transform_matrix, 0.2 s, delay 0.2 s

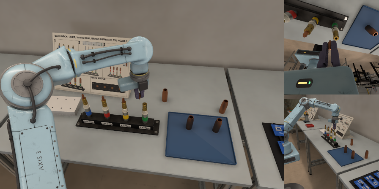R 576 -122 199, 0 0 -100, 37 -93 0, 9. Base. Camera 48 -173 717, 71 6 -70, 6 -100 -3
matrix: 0.928 0.372 -0.003 0.576 0.372 -0.928 0.003 -0.122 -0.001 -0.004 -1.000 0.199; gripper: 0.009
base: 0.000 0.000 0.000

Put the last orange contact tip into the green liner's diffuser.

matrix: 0.930 0.369 -0.002 0.572 0.369 -0.930 -0.002 -0.145 -0.003 0.001 -1.000 0.185; gripper: 0.000
